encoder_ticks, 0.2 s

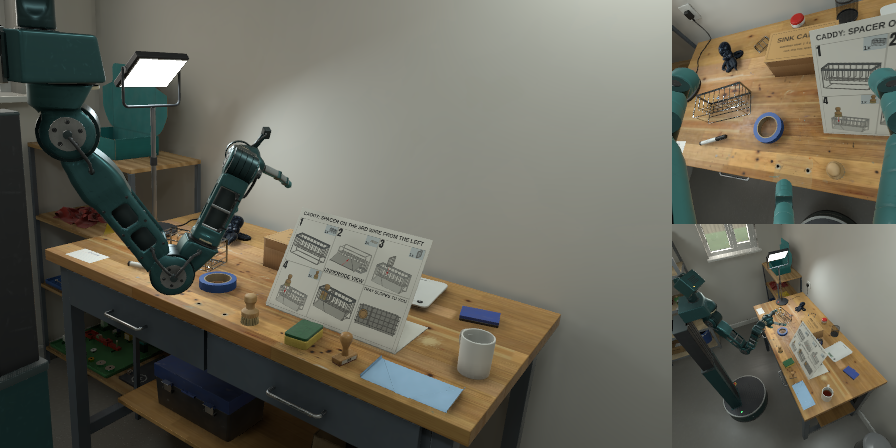R joints 38 26 129 81 -85 128, 531 -83 379, 77 30 -57, -24 -69 -69, 148, tips 0 -84 153, 73 42 153, -73 42 153. Torso joints 796. Base. Camera -593 -976 704, 83 48 -28, 52 -85 7
2480,2345,3511,2969,1077,3503,148,0,-84,153,73,42,153,-73,42,153,796,0,0,2048

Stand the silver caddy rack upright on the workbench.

2419,2409,3442,3014,1098,3468,148,0,-84,153,73,42,153,-73,42,153,796,0,0,2048
